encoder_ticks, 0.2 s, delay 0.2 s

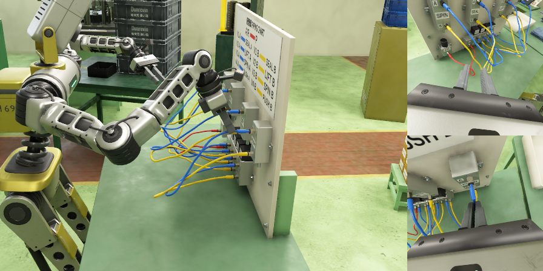R joints 80 40 -48 87 -119 102 33, 574 -256 316, 47 1 -89, 2 -100 0, 5. L joints 76 110 -75 122 -43 43 -52, 378 339 282, 61 -60 -52, -71 -71 -1, 25. Torso joints 412. Base. Camera 383 -1331 758, 10 91 -39, 99 -9 3
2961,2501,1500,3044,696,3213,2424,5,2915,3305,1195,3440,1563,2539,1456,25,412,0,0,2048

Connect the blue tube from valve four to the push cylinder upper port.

2967,2476,1488,2983,663,3163,2398,0,2911,3295,1197,3433,1558,2538,1461,25,412,0,0,2048
